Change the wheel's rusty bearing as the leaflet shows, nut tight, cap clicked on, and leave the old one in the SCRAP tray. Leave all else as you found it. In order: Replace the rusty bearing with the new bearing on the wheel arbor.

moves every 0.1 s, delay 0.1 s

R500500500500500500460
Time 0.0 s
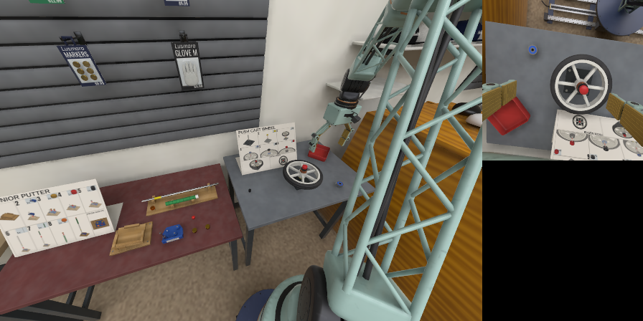C541 R615629424500600500404500471176e580468342

R498502500500505500460
R494504500500513500460
R490507500500523500500
R486509501500532500460
R484511501500537500460
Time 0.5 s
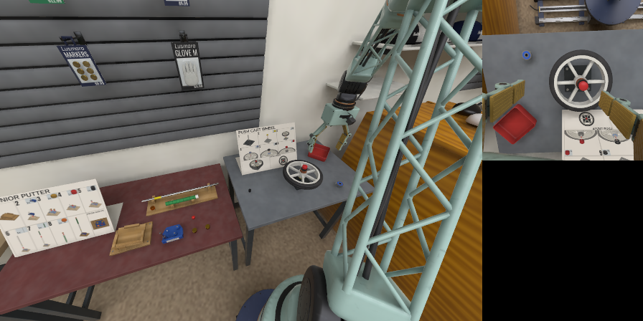C541 R612631424500600500400500495145e579468343

R483512500500539500460
R482512500500540500460
R482511500500540500460
R483511500500539501464
R483511500501539501500
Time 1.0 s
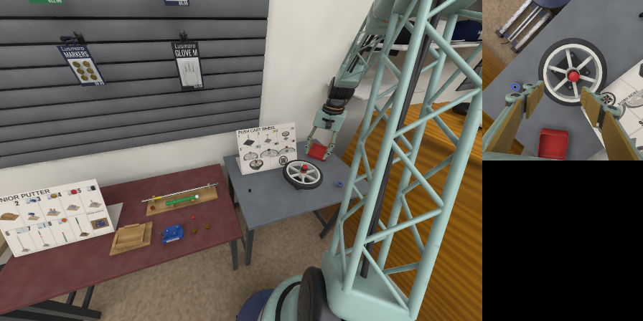C541 R603637425501600499421501562072e575469346

R484514500501539500500
R484517501500538500500
R487522501500530501500
R492526500500518501500
R496521499501508501500
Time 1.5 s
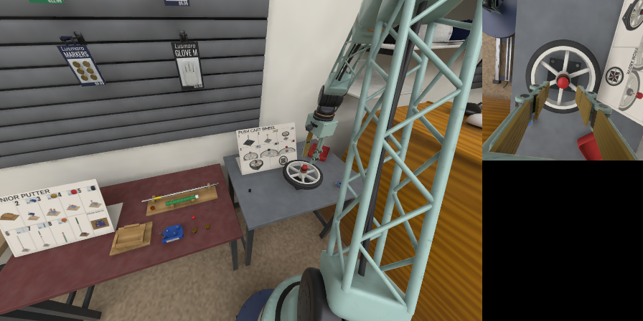C541 R596646425500600500472501596058e573472351

hold
hold
R501499500500500500500
hold
hold
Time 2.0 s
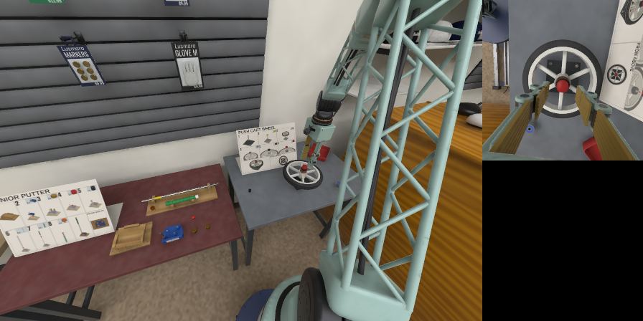C541 R595650425500600500476500597058e573474353

R499502500
R499512500
R500523500
R500526500
R500520500
R499510499
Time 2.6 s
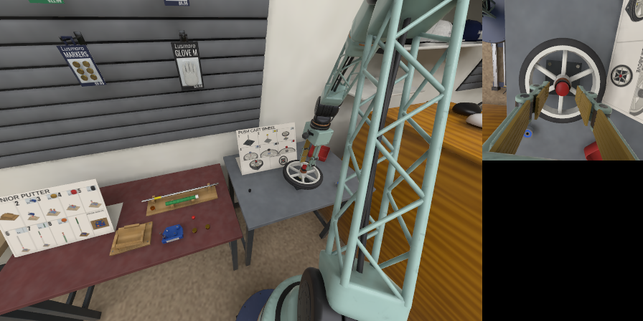C541 R595658425500600499476500597058e575478358

hold
R500499500
R500499500500500500460
R500500500500500500460
R500500500500500500460
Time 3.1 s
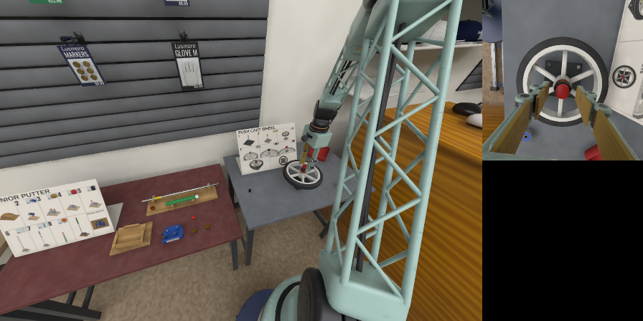C541 R595660425500600500476500597057e575480359

R500500500500500500460
R500500500500500500469
hold
hold
hold
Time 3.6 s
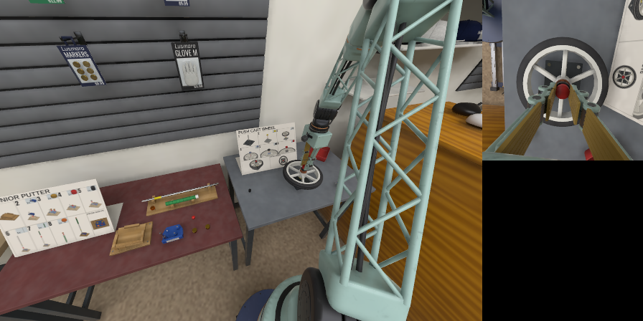C541 R595660425500600500476500597029e575479359

R500494500
R500487500
R501473500
R506467503500503500500
R524476511499514500500
R543493520499526500500
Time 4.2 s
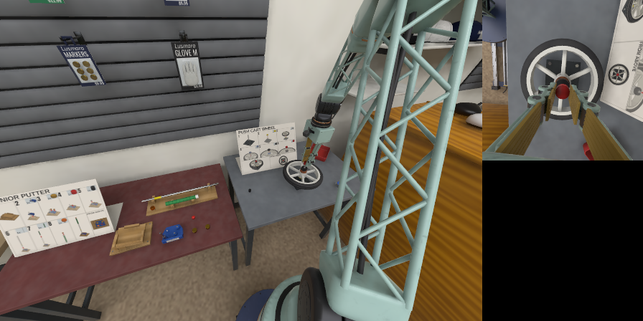C541 R596651425500600501478499597029e574475354

R555511526499532501500
R557517526500534500500
R558519526502534498500
R557521526502533497500
R552528523502530498500
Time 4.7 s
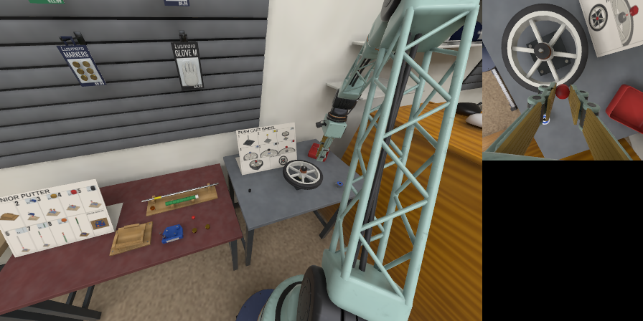C541 R621653437498600498531502595029e589486361

R545539521502527498500
R530552514502518497500
R516559507502509497500
R506559502502503497500
R502552500
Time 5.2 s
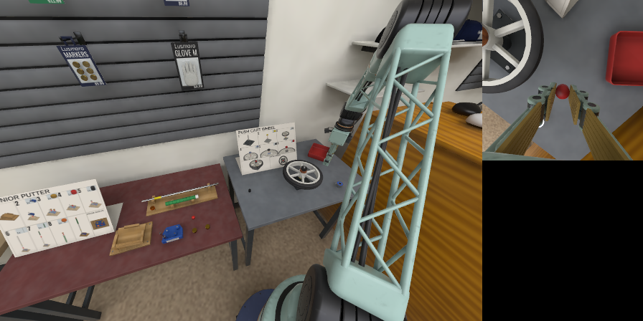C541 R640674445498600498564502577029e604505373

R499539500
R499525500502500499529
R499511500
hold
R500500500500500500500
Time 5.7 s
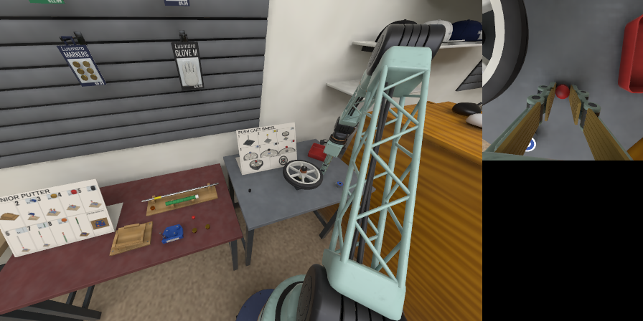C541 R641691445500600500565500576037e607515379

hold
hold
hold
hold
R500487500
R500470500
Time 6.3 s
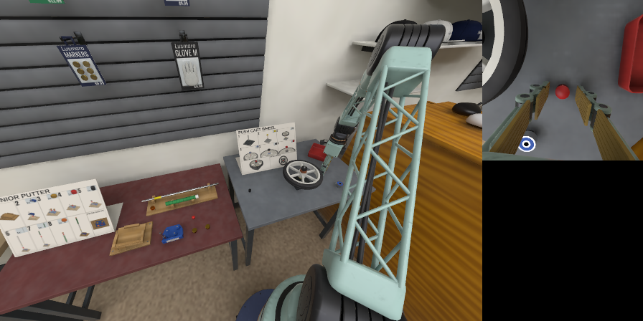C541 R641691445500600500565500576058e607515379

R500450500
R498440499500501500500
R489436495499506500500
R478440490499513500500
R461456484499523501500
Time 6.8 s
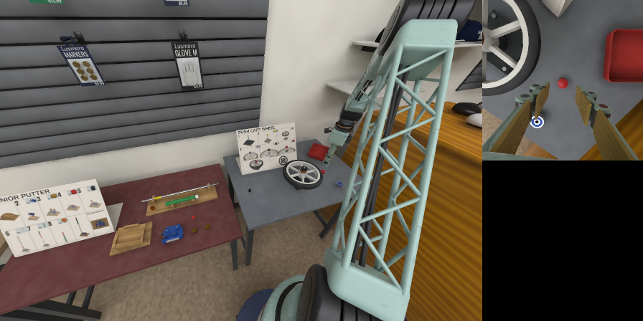C541 R639667444501600501567499574058e601499369

R448471476499531501500
R440482473498535501500
R438486472498536501500
R439490472498536502500
R443496473498535502500
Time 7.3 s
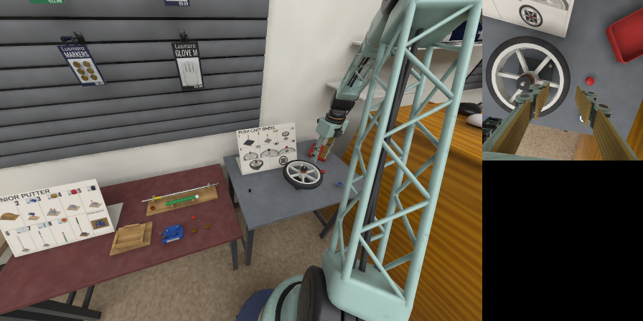C541 R614652433502600502595498530058e583480357

R458516481498526502500
R474536489498515502500
R489539495
R496526498499502502460
R500511499500500502460
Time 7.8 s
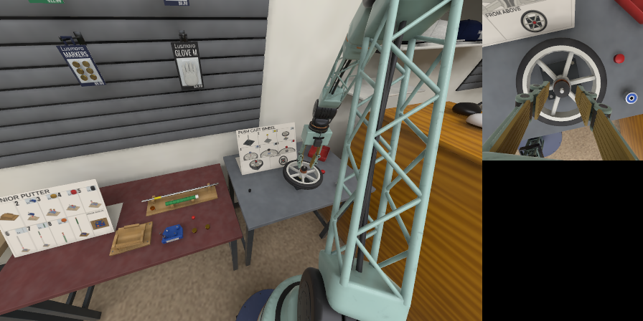C542 R595661425501600500600499492058e574480359

R500505500500500501460
R500501500500500500460
R500499500500500500460
hold
hold
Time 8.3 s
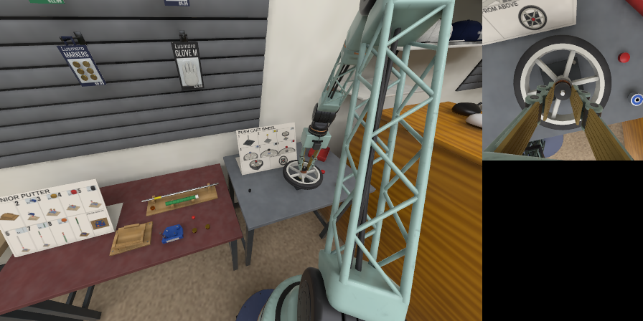C541 R595664425500600500600500491034e576482362

hold
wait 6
R500498500500483500500
R500498500500466500500
R500499500500458500500
R500499500500458500500
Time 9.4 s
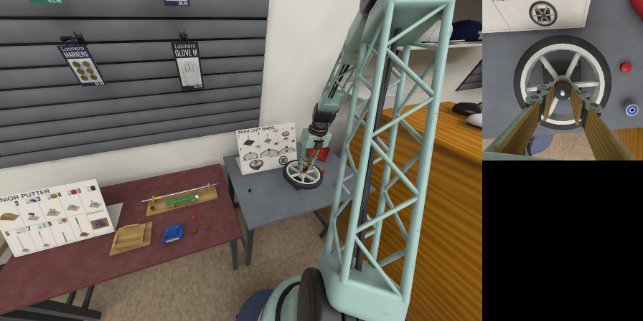C541 R595664425500600500599500514034e576482362

R500499500500457500500
R500499500500457500500
R500499500500458500500
R500499500500458500500
R499499500500458500500
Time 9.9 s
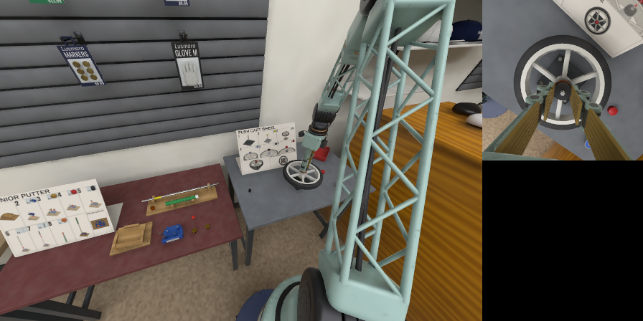C541 R595664425500600500562500579034e576482362

R499499500500458500500
R499499500500458500500
R500499500500458500500
R500499500500458500500
R500499500500458500500
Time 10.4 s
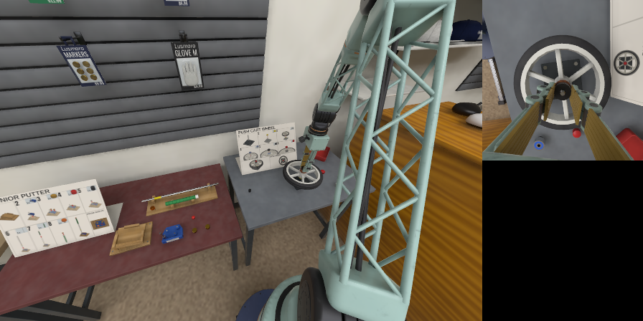C541 R595664425500600500491500600034e576481361

R499499500500458500500
R499499500500458500500
R499499500500458500500
R500499500500458500500
R500499500500459500500
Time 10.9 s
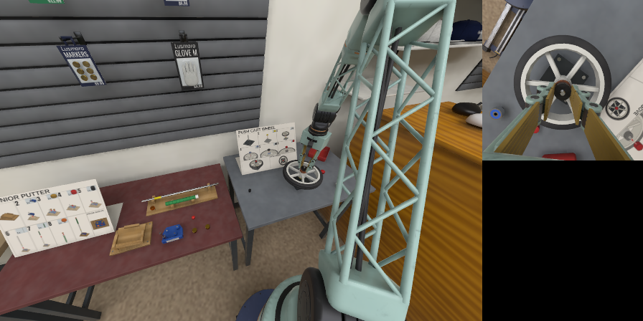C541 R595664425500600500425500566034e576481361

R499499500500459500500
R499499500500458500500
R499499500500458500500
R500499500500458500500
R500499500500458500500
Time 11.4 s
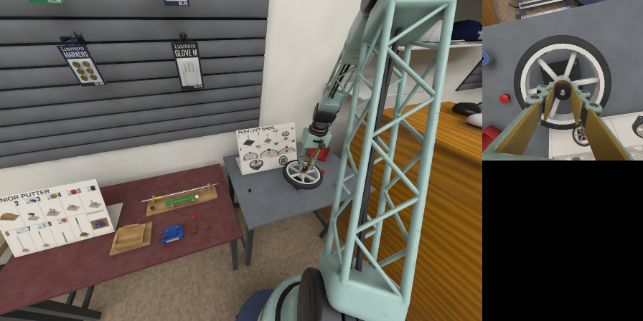C541 R595664425500600500400500496034e576481361

R500499500500458500500
R499499500500458500500
R500499500500458500500
R500499500500458499500
R500499500500458500500
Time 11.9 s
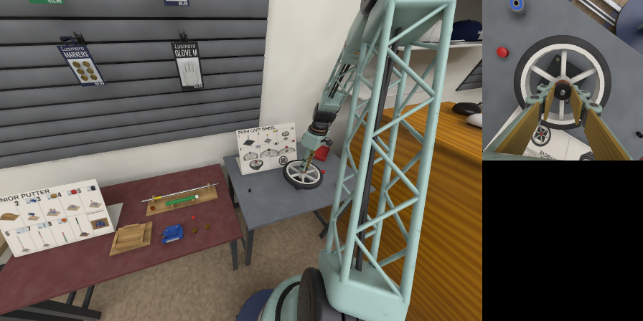C541 R595664425500600500430500428034e576482362

R500499500500458500500
R500499500500458500500
R500499500500458500500
R500499500500458500500
R500499500500458500500
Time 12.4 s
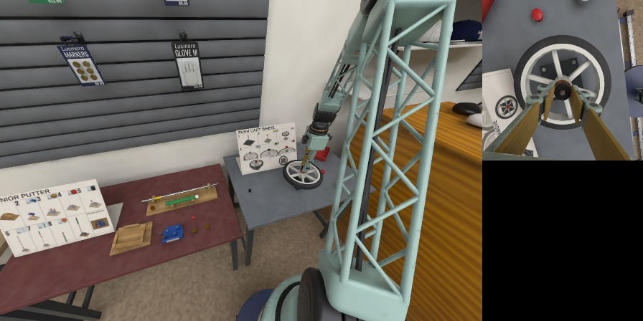C541 R595664425500600500499500400034e576482361

R500499500500458500500
R500499500501458500500
R500499500500458500500
R500499500500461500500
R500499500501470500500
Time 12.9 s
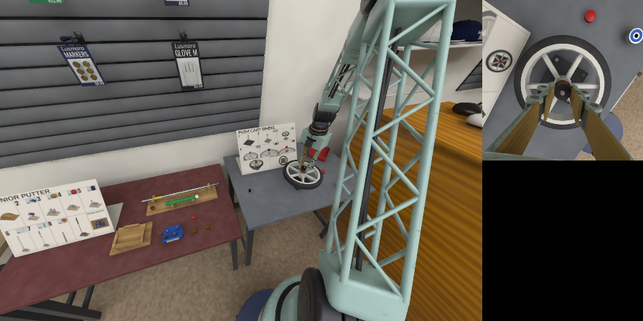C541 R595664425500600500568500427034e576482362

R500499500500481500511
R500499500500491500500
hold
hold
R500500500500505500500
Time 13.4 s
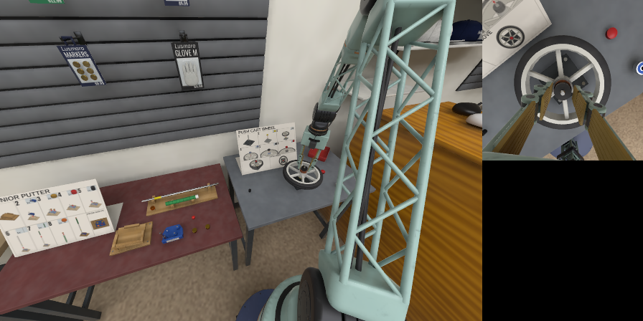C541 R595663425500600500588500452045e576481362

R500500500500520500500
R500500500500535500500
R500500500500542500500
R500500500500543500500
R500500500500543500500
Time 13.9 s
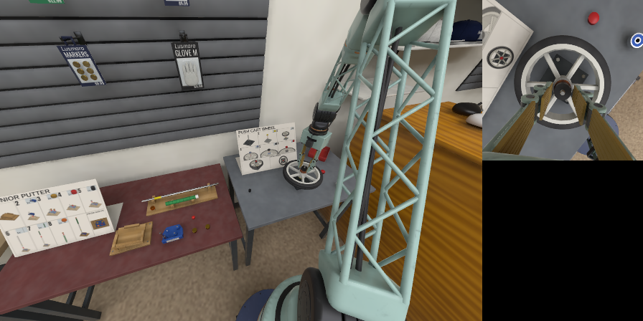C541 R595663425500600500561500420045e576481361

R500500500500542500500
R500500500500542500500
R500500500500542500500
R500500500500542500500
R500500500500542500500
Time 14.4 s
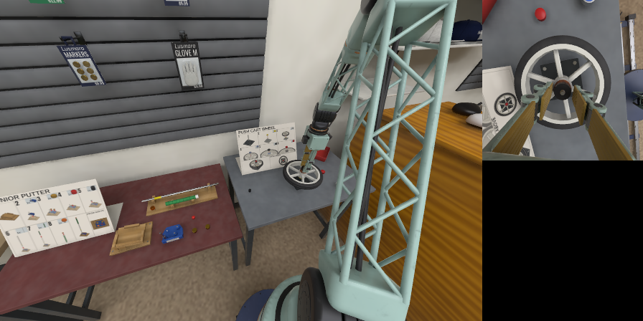C541 R595663425500600500488500401045e576481361

R500500500500542500500
R500500500500542500500
R500500500500542500500
R500500500500543500500
R500500500500542500500
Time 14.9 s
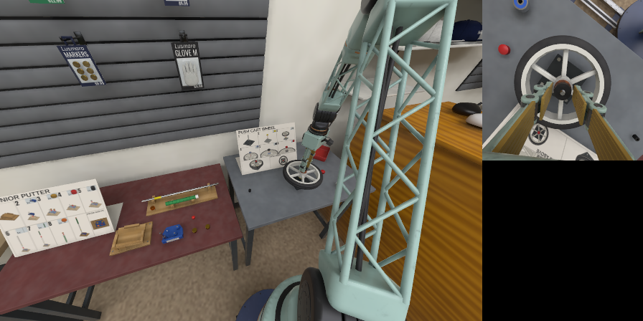C541 R595663425500600500423500436045e576481361

R500500500500542500500
R499500500500542500500
R499500500500542500500
R500500500500542500500
R501500500500542500500
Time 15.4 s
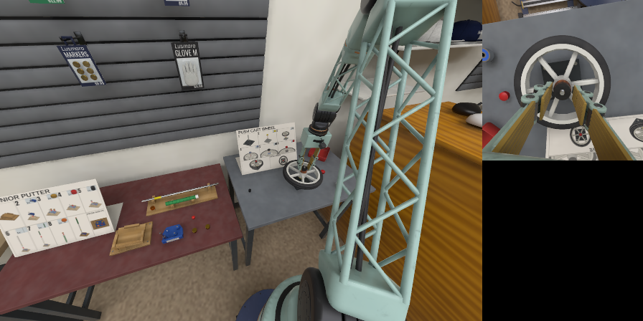C541 R595663425500600500400500507045e575481361

R500500500500542500500
R500500500500543500500
R500500500500543500500
R500500500500542501500
R500500500500542501500
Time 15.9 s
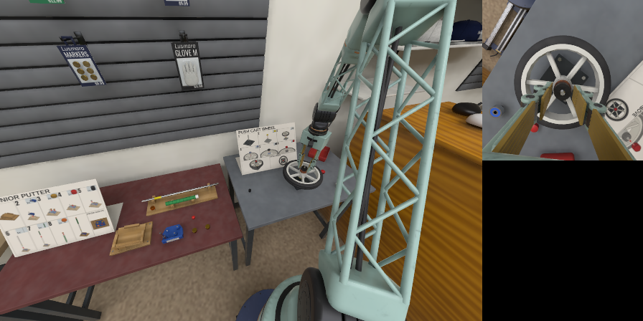C541 R595663425500600500434500575045e575481361

R500500500500542500500
R500500500500542500500
R500500500500542500500
R500500500500542500500
R500500500500542500500
